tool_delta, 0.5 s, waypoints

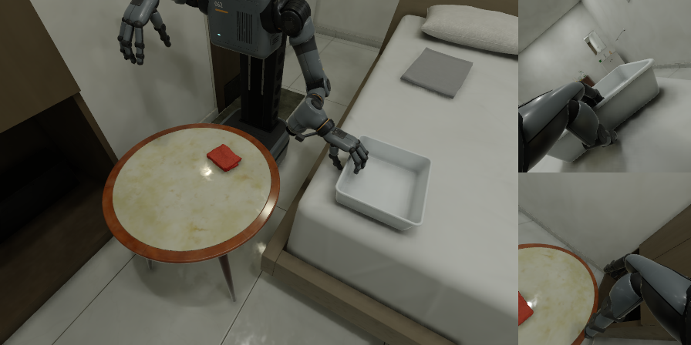R -287 333 716, 0 100 0, -49 0 -87, 96, tips 17 -13 122, 29 106 124, 6 107 125, -18 107 121. L 312 615 546, 37 89 -29, -71 46 53, 42, tips 17 -18 123, 26 -76 124, 6 -76 124, -15 -76 121. Camera 1285, 3 77 64, 100 -3 0

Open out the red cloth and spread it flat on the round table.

R500500500 L500500491t500500500i500499500m500500500r500500500
